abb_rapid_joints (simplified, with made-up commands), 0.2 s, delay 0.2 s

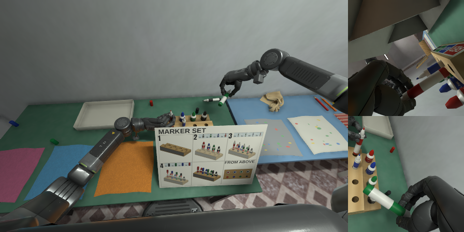R joints 82 58 -86 82 107 -55 -36, 536 -297 233, 0 0 -100, 62 79 0, 14, tips 14 29 125, 24 58 125, 7 57 125, -10 43 56, -22 42 51. L joints 23 23 -38 82 -59 51 2, 475 -18 153, 71 -71 -5, 71 71 -2, 13, tips 16 -32 125, 24 -60 126, 6 -60 124, -10 -43 55, -22 -42 51. Torso joints 394. Base. Head -4 52. Camera 67 -7 679, 61 -4 -79, -7 -100 0
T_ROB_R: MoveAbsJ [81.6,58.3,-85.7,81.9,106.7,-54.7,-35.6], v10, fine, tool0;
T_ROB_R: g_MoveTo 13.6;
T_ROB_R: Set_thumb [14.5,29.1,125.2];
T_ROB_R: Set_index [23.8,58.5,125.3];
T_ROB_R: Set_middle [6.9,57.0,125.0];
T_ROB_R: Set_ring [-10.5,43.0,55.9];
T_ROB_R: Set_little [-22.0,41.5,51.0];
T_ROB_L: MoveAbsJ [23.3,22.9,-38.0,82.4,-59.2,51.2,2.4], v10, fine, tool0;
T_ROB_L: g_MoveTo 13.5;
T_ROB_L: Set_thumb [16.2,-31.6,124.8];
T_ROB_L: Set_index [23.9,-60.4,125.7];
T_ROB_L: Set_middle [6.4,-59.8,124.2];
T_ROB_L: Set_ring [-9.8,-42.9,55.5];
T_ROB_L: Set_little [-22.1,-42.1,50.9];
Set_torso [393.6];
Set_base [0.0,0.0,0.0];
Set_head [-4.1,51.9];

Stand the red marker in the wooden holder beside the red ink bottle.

T_ROB_R: g_MoveTo 0.0;
T_ROB_R: Set_thumb [14.2,45.6,120.8];
T_ROB_R: Set_index [23.3,55.3,124.3];
T_ROB_R: Set_middle [5.4,47.5,120.4];
T_ROB_R: Set_ring [-10.7,43.3,55.6];
T_ROB_R: Set_little [-21.5,41.5,51.0];
T_ROB_L: MoveAbsJ [23.2,22.7,-37.9,81.8,-59.1,51.5,1.8], v20, fine, tool0;
T_ROB_L: g_MoveTo 0.3;
T_ROB_L: Set_thumb [17.0,-46.3,120.5];
T_ROB_L: Set_index [22.7,-53.3,123.5];
T_ROB_L: Set_middle [5.8,-52.6,121.0];
T_ROB_L: Set_ring [-9.9,-43.0,55.2];
T_ROB_L: Set_little [-21.6,-41.7,51.3];
Set_base [0.1,0.1,0.0];
